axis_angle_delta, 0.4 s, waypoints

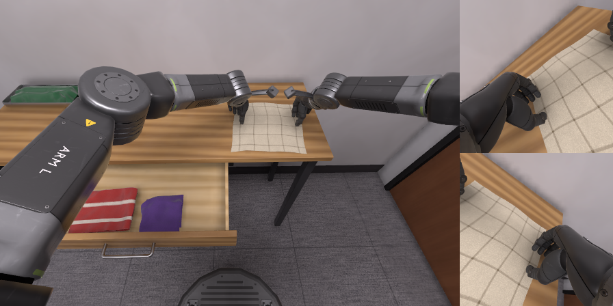R 646 -244 864, 1 6 -100, 100 -5 1, 32, tips 15 23 124, 21 70 125, 4 70 125, -13 71 122, -28 72 109. L 657 -46 864, 1 -5 -100, -100 5 -1, 32, tips 15 -24 125, 21 -70 125, 4 -70 125, -12 -71 121, -28 -73 109. Base. Head 0 50. Camera 90 -2 1378, 61 0 -79, 0 -100 0

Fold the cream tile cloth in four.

right position: 0.1 -0.2 -2.8; rotation: -0.64 0.09 -0.76 0.7; gripper: 3.2; thumb: 0.0 0.0 0.0; little: 0.0 0.0 0.0
left position: 0.2 -0.2 -2.9; rotation: -0.91 0.41 0.02 0.4; thumb: 0.0 0.0 0.0; index: 0.0 0.0 0.0; middle: 0.0 0.0 0.0; little: 0.0 0.0 0.0
base: 0.0 0.0 0.0
